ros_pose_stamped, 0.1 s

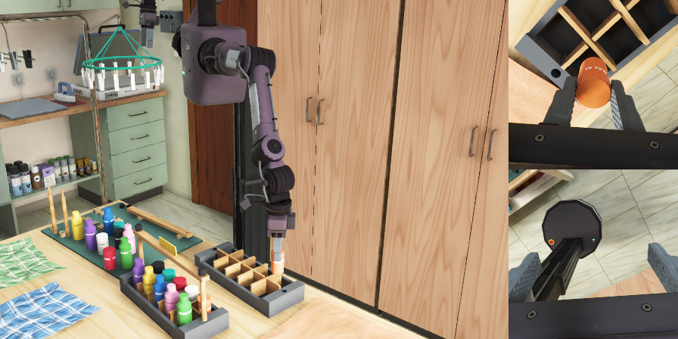R 222 -282 566, 12 6 -99, 2 -100 -6, 110. L 114 777 133, -1 0 -100, -48 -88 1, 34. Base. Camera 636 1920 827, -35 -87 -34, -93 37 0
right_pose: {position: {x: 0.2222, y: -0.2819, z: 0.5657}, orientation: {x: -0.998, y: -0.007, z: -0.060, w: 0.030}}
right_gripper: {position: 0.1100}
left_pose: {position: {x: 0.1135, y: 0.7774, z: 0.1335}, orientation: {x: 0.969, y: -0.245, z: -0.002, w: 0.002}}
left_gripper: {position: 0.0337}
base: {forward: 0.0000, left: 0.0000, turn_left: 0.000}

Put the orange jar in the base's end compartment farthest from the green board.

right_pose: {position: {x: 0.2224, y: -0.2821, z: 0.5657}, orientation: {x: -0.998, y: -0.006, z: -0.060, w: 0.030}}
left_pose: {position: {x: 0.1080, y: 0.7836, z: 0.1294}, orientation: {x: 0.968, y: -0.253, z: -0.002, w: 0.002}}
left_gripper: {position: 0.0309}
base: {forward: 0.0000, left: 0.0001, turn_left: 0.000}
